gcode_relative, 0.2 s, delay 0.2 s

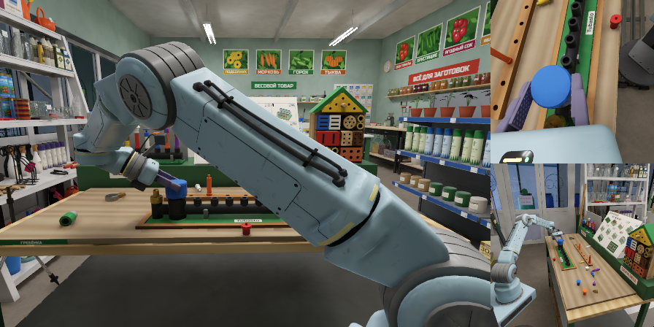R 597 -11 115, -43 -74 -53, -87 50 0, 52. Base. Camera 42 324 288, 67 -72 -18, -73 -69 0

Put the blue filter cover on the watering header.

G91 G1 X-0.3 Y0.0 Z-1.6 A0.0 B0.0 C0.0 S42.2
